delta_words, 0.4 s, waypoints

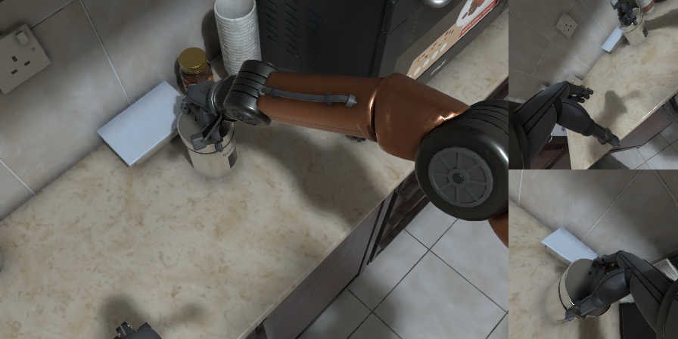R -144 702 487, -19 98 -3, -57 -9 82, 81, tips 13 -14 102, 18 91 104, 3 90 105, -11 87 102. L -144 590 83, 0 100 0, 69 0 -72, 81, tips 13 10 103, 18 -89 104, 3 -89 105, -11 -90 102. Camera 825, -7 87 49, 100 8 0

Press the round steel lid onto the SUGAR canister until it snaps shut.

R right 1 down 7 near 1 tipnear 1 tipright 1 close 4t499511503i499489503m500497501r501497501
